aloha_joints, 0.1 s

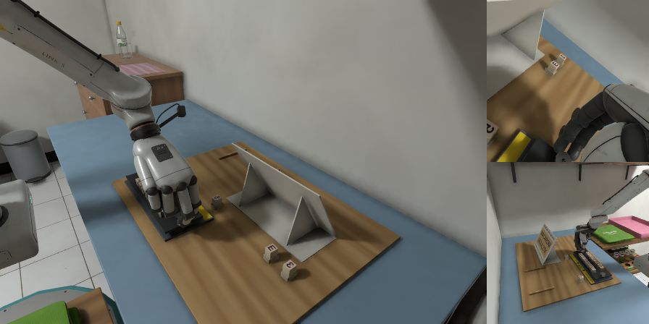R joints 20 8 123 -65 52 89, 493 -277 58, 1 0 -100, 7 -100 0, 19, tips 21 44 176, 34 83 178, 9 85 178, -14 57 92, -30 56 82. Torso joints 424. Base. Camera 295 -808 511, 51 71 -49, 82 -58 0
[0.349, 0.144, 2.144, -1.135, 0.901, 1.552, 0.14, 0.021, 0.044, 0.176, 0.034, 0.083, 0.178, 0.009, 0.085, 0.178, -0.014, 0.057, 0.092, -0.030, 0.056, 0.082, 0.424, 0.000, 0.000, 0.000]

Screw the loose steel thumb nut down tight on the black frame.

[0.306, 0.272, 1.975, -1.105, 1.246, 1.688, 0.03, 0.022, 0.052, 0.174, 0.033, 0.079, 0.176, 0.009, 0.079, 0.176, -0.014, 0.057, 0.087, -0.029, 0.057, 0.078, 0.424, 0.000, 0.000, 0.000]
